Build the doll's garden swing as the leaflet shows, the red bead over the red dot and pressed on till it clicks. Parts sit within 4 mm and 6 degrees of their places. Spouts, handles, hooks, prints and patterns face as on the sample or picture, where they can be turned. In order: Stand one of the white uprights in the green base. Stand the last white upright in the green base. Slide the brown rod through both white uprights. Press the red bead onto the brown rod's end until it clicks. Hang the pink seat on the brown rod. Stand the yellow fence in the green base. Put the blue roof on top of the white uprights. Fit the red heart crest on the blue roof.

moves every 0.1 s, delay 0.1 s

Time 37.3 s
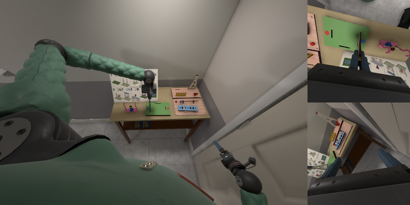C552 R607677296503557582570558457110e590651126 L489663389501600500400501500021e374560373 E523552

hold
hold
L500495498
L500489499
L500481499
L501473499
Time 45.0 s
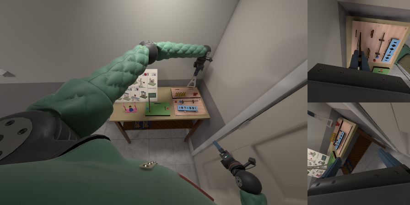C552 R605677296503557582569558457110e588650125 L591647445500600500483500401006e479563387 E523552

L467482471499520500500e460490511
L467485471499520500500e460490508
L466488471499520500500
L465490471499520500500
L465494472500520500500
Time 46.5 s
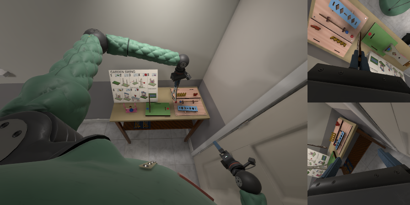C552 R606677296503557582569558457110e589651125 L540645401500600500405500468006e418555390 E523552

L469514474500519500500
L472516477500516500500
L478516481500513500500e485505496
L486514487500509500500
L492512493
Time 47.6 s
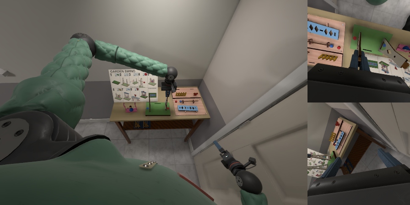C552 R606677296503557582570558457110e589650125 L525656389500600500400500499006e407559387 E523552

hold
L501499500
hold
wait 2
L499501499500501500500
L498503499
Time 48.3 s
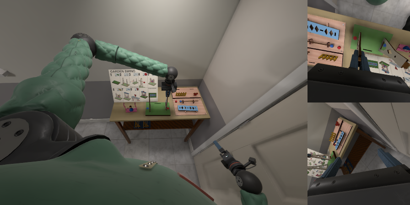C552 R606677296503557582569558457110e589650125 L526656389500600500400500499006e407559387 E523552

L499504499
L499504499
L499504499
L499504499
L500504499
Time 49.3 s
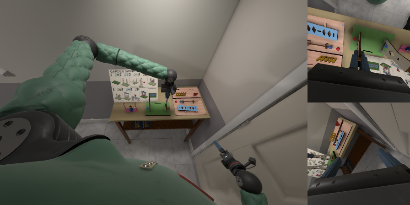C552 R606677296503557582570558457110e589651126 L526661389500600500400500500006e408562388 E523552

L499508499
hold
hold
hold
L499509499
L499511499
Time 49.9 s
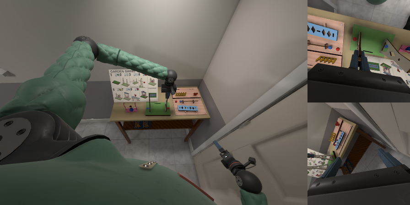C552 R607677297503557582569558457110e589651126 L526662390500600500400500500006e408562388 E523552

hold
hold
L498504498
L498502498
hold
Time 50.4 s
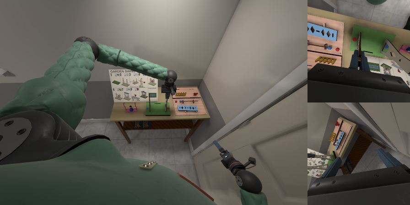C552 R607677297503557582569558457110e589651126 L526663389500600500400500500006e408563388 E523552

R499498499 L499501499
hold
hold
L499501498500500500522
hold
hold
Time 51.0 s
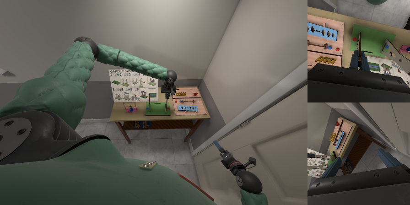C552 R606677296503557582569558457110e589651126 L526663389500600499400500500025e408563387 E523552

L499499499
L499498499
L499495499
L500490499e502494501
L500481499e500490501
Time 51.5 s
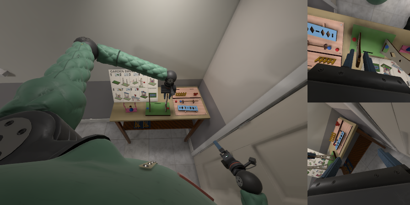C552 R606677296503557582570558457110e589650125 L525663389500600499400500500028e408562387 E523552

L500473499e500486501
L501470500500498500500
L505468502500496500500
L509476504500492500500
L515485507499488499500
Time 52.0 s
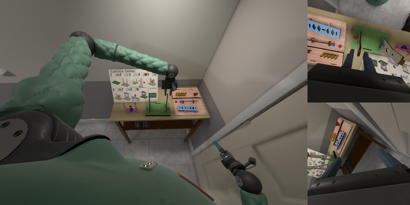C552 R606677296503557582570558457110e589650126 L527650390500600500400500496028e407555388 E523552

L519494509498484498500
L522499511498481498500
L522503510499481499500
L521506510499481498500e520508504
L519511509499480498500e519511503
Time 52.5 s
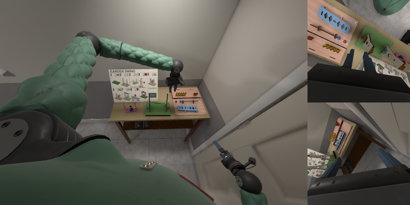C552 R606677296503557582569558457110e589651125 L538648395503600497406502466028e416558389 E523552

L517514508499481498500e519512503
L517516508498481498500
L517517508498480498500
L517516508499480498500
L516519507499481498500
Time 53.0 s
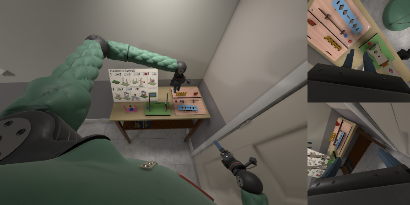C552 R606676296503557582569558457110e589650125 L547656400508600496424503435028e424564390 E523552

L514519508499481498500
L513519506499481498506e514516499
L512520505499481498500e515515499
L511521506499481498500e513517498
L510523505498481498500e513519498
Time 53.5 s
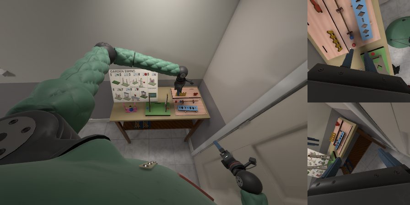C552 R606677296503557582569558457110e589650125 L554668404512599497451503413034e430573390 E523552

L511521506498480498500
L510523506499480498500
L510521506499481498500
L510522505499482498500
L509522504499483498500
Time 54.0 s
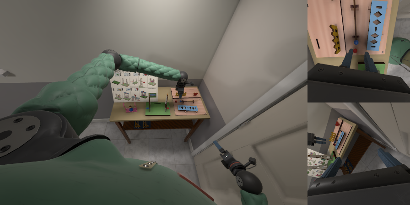C552 R606677296503557582569558457110e589650125 L560680407516599498484501401034e436582389 E523552

L507522503499486498500e513517496
L505519503500490499500e512512497
L502513501500495499500
L499509500
hold
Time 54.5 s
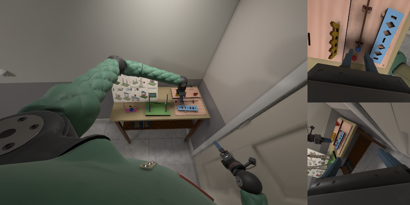C552 R606677296503557582569558457110e588650125 L564690409518598500503500400034e439588387 E523552

hold
hold
hold
L499501500
L499503500
L499506499
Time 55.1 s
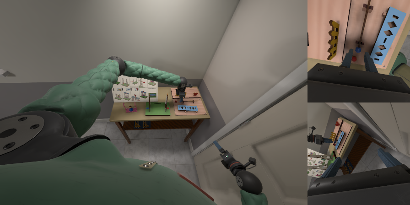C552 R606677296503557582569558457110e589650125 L564691409518598500503500400034e439588387 E523552

L499510499
L499513500
L499514500
L499513499
L499510499
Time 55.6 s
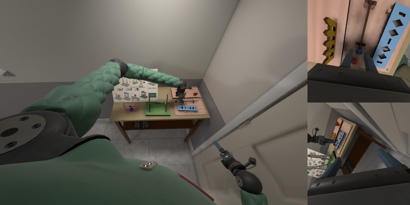C552 R606677296503557582569558457110e588650125 L564698409518598500503500400034e441592386 E523552

L499506499
L498503500
hold
hold
L499498499500500500466
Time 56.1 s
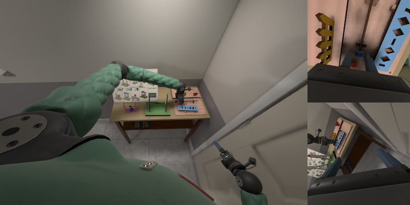C552 R606677296503557582569558457110e588650125 L563701409518598500503500400034e441594385 E523552

hold
hold
hold
hold
L499496499
L499493499e504497501
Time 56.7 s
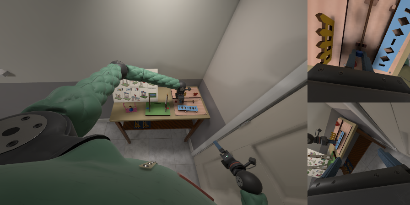C552 R606677296503557582569558457110e588650125 L564700409518598500503500400019e441594385 E523552

L499488501e503494502
L498484503e502491503
L496480509499500500500e500491503
R498499500 L492478515498500500500e496493502
R497499505499500500500 L483480517496500500500e489495501
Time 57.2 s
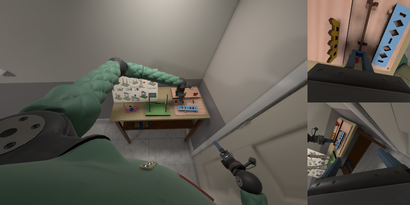C552 R606677296503557582569558457110e588650125 L562693413517598499503498400019e439589387 E523552

R495499511497500500500 L472483515495500500500e481494501
R492500523495500500500 L460484508495500500500
R488502534493500500500 L452485499495500500500
R485503543491500499500 L447487493494500500500
R484504548489500499500 L445487491494501500500e453493493
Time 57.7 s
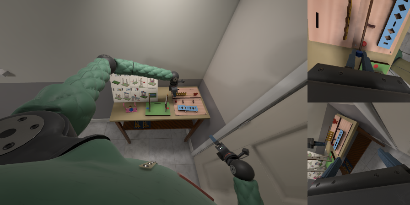C552 R602678310503565576570553452110e588664144 L542685415517598490503490401019e420584386 E523552

R484504550489500500500 L446487490494501500500e455491492
R483503551489499500500 L446486491494501500500e455491490
R483503550489499500500 L446487490494500500500e456492488
R482503548489500500500 L447487489494500500500e458492487
R481503547489500500500 L447487490494500500500e458492485
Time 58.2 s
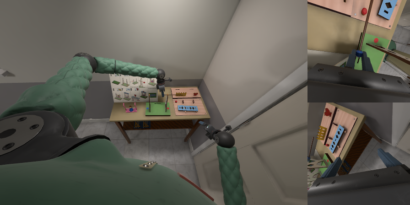C552 R593681336504579562570542442110e589679182 L514679410518596480502479402019e394579379 E523552

R480503547489500500500 L446487490494501500500e460492484
R479503547489500499500 L447486490494501500500e462492483
R478504547489499500500 L447486489494500500500e462492481
R479503546489499500500 L448487490495500500500e465492481
R480502546489500500460 L448487490495500501500e466490480
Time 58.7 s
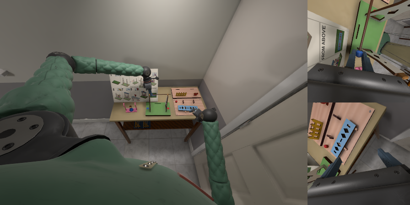C552 R582683361504590544571529436110e586682219 L486673405518594470502470405019e372573368 E523552

R478502546489500500460 L447487490494500501500
R476503545489500500460 L447486489494501500500
R475503545489500500460 L447487490494501500500
R474502544490500500466 L447486490494500500500
R474501543490500500500 L449486489495500500500e475491478
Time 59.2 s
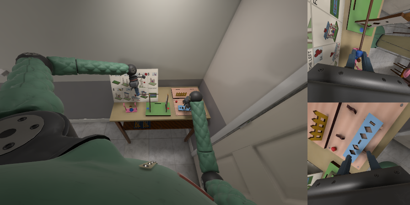C552 R570686385504597525571515431034e578676252 L459667400518590461501460408019e354568354 E523552

R473502544489499500500 L450487488495501500500e476490478
R475503541490499499500 L459492483495501501500e482494482
R476505539491500500500 L469497478494500501500e485495485
R481506530493500500500 L484501474495500500500
R486508521495500500500 L495504475496500500500
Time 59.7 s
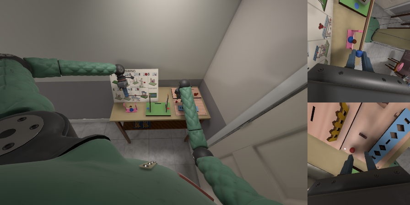C552 R557688406505600508571502430034e570664279 L440664390518586453501452412019e342563342 E523552

R494508510 L503505482
R498506504499500500500 L505503489
R501503499 L504501495
hold
hold
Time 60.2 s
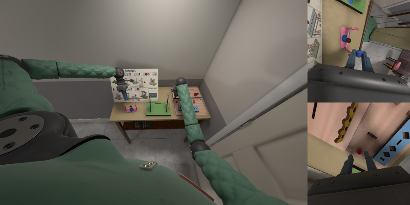C552 R555691409505600505571499430034e568662283 L441666386518585451501450413019e342563341 E523552

R500499499 L500498499
hold
hold
R502498498
R503498497 L502498499
hold
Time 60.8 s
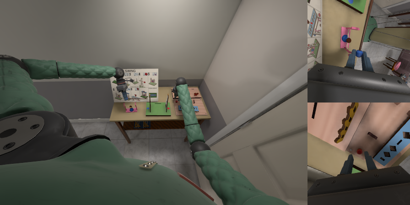C552 R555692409506600505571499430034e568663283 L441666386518585451501450413019e342563341 E523552

R502499498
L501498498
hold
R500498499
L503498499
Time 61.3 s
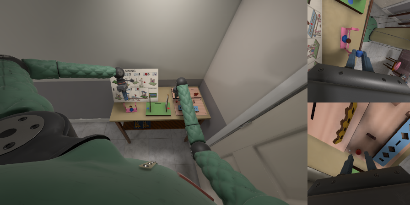C552 R556692409505600505571499430034e568663282 L441666386518585451501450413019e342563342 E523552

L506498498
L507498498
L507498498
L507498499
L507498498
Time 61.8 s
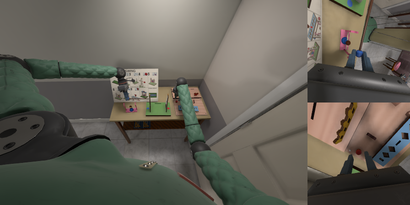C552 R556692409505600505571499430034e568663282 L444666386518585451501450413019e343564343 E523552

L506498498
L506498499
L504498499
hold
L501499498
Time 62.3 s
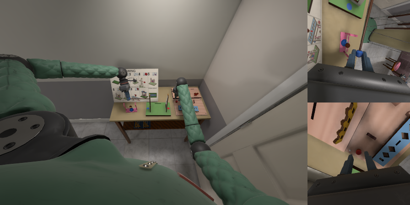C552 R556692409505600505571499430034e568663282 L447666385518585451501450413019e344564344 E523552

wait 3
R500500499 L504498499
R500503499 L508498499
R500507498 L510498499
R500510498501500501500 L510499499500500499500
R500513499 L516499499
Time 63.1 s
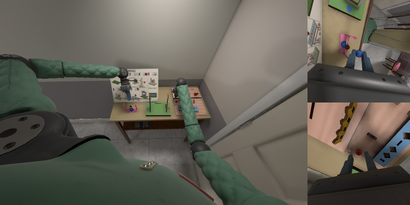C552 R556694409505600505571500430034e568663282 L450666386518585451501450413019e346565346 E523552

R500514499 L521498498
R501513499 L526498498
R501512499 L528499498
R501507499 L529499499e523507520
R500503498500500500466 L529498499e523505520
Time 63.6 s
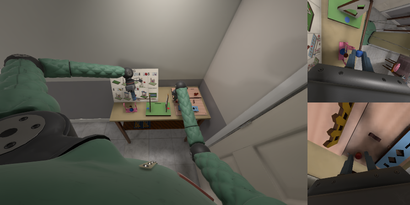C552 R556702409505600505571500430034e567664280 L461666386518585451500450413019e353568353 E523552

L528498499
L527498498
L524497499
L521498499
L517499499
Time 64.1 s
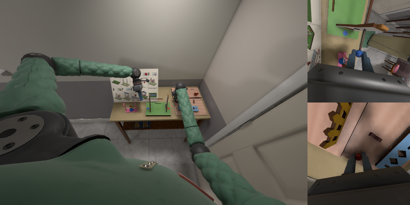C552 R555702408505600505571500430020e567664280 L475666386518585451500450413019e361570360 E523552

L512498498
L506498498
R500498499
R500496499
R500494499
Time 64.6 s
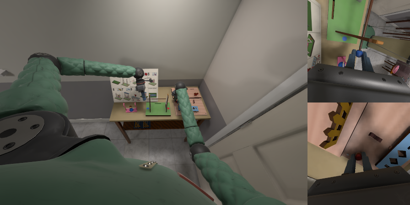C552 R555702408505600505571500430020e567664280 L479666386519585451500450413019e363571361 E523552

R501489499
R501485499
R501481499
R500480499
R500481499
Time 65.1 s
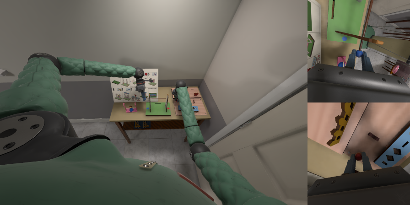C552 R555696409505600505571500430020e567663281 L479666386519585451500450413019e363571361 E523552

R500483498
R501488498
R501492498e503494508
R501496499
hold
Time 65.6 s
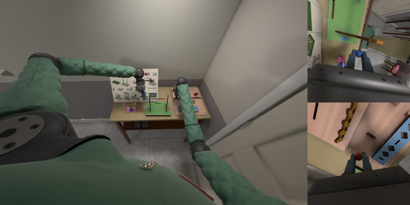C552 R555690408505600505571500430020e568663282 L479666386519585451500450413019e364571361 E523552

R500498499
hold
hold
hold
R500498498501499502500 L502498499
R499497497502499504500 L504498499
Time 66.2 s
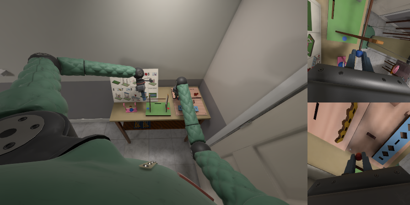C552 R555690408504600506572501430020e568663282 L479666386519585451500450413019e364571361 E523552

R497495495503497507500 L505498498
R495494494504495511500 L504498498
R494492493506494514500 L504498498
R494491493507494516500 L505498499
R493491492507493516500 L506499499
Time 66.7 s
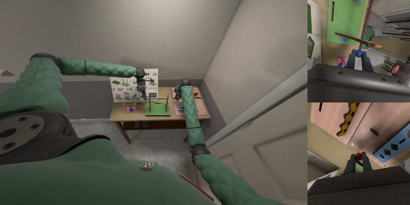C552 R552687406483598513575522437020e567667276 L481666386519585451500450413019e365572362 E523552

R493491492506493517500 L507499499
R493491492506493517500 L508498499
R493490491507493517500 L508498499
R493489491507493516500 L507498499
R493489491507493517500 L506498498
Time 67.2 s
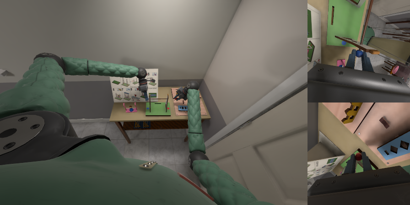C552 R548683402453586520571550451020e564670269 L485666386519585451500450413019e367573364 E523552

R493489491507493517500 L505499498
R493490490507493517500 L504499499
R494488490507493517500
R494488491506493516500e504500499
R494489490506493516500e513500498
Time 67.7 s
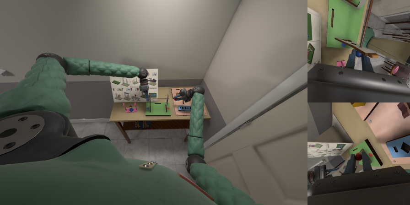C552 R545678398427565522557575467020e561673265 L486666386519585451500450413019e369573365 E523552

R495488490507493517500e509500499
R495488490507493518500e499499501
R495488490507493517500e502499502
R495488489507493516500e509499501
R496487489507493516500e507499502
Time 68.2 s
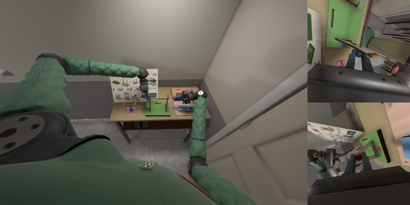C552 R542672393409538517535592483020e564674262 L486667386519585451500450413019e368573365 E523552

R496487489506493517500e506498504
R495488489506493517500e509498504
R496488490506493516500e506498505
R495489490506493515500e504498506
R493490492505495512500e504498505
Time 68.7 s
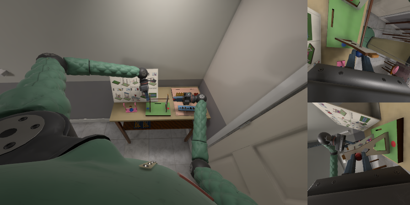C552 R539666389401508508508600496020e566674261 L486666386519585451500450413019e368573365 E523552

R493493493504497509500e505497504
R494495496502498505500e502497505
R495497497
hold
hold
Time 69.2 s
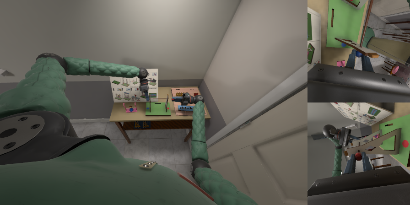C552 R536665387400499505499600500020e566675260 L486666386519585451500450413019e368573365 E523552

hold
R496499499
R492498499
R491498499
R493498499
R494498499
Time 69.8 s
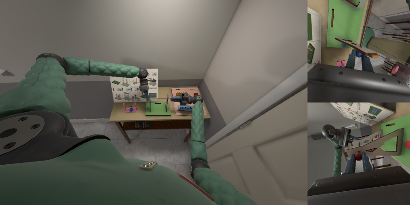C552 R533665387400500505500600500020e565675260 L486666386519585451500450413019e368573365 E523552

R495498499
R495499499
R495499499
R494498499
R494498499
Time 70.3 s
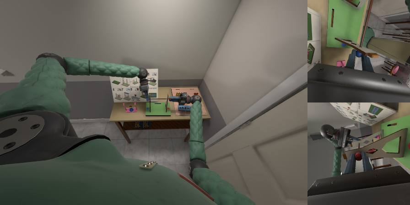C552 R530665387400500505500600500020e563675260 L486666386519585451500450413019e368573365 E523552

R495498498 L501498498
R495498498 L502498498
R494498499 L504498498
R493498499 L506499498
R493498499
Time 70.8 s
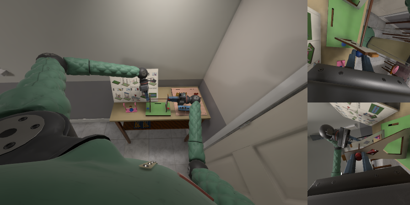C552 R529665387400500505500600500020e562675260 L486667386518585451501450413019e369573365 E523552

hold
R494497498 L504498499
R496497498 L503497499e506500504
R498498498
R500498498 L503497499
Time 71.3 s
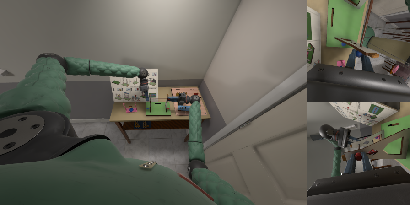C552 R529665387400500505500600500020e562675260 L486667386518585451500450413019e369572365 E523552

L502498499
hold
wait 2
R500498499 L502498498
R501498499 L503498498
L503499499
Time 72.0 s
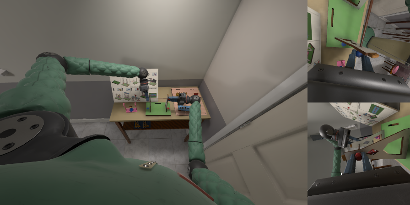C552 R529665388400500505500600500020e563675260 L486667386518585451501450413019e369572365 E523552

L502500499
R499498498
L500499498
L500498498
R500498499 L500497499
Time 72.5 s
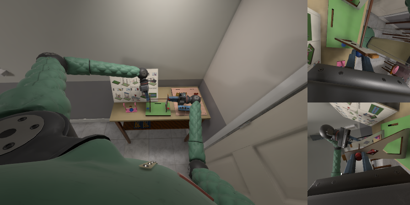C552 R529665387400500505500600500020e562675260 L486667386518585451500450413019e369572365 E523552

R501498499 L500497499
R502498498
hold
R502498498
hold
hold
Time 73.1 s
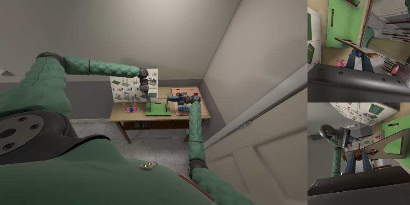C552 R529664387400500505500600500020e563675260 L486666386518585451501450413019e369572365 E523552

R502498499500499500514 L499498499500500500515
hold
hold
R501499498
hold
hold
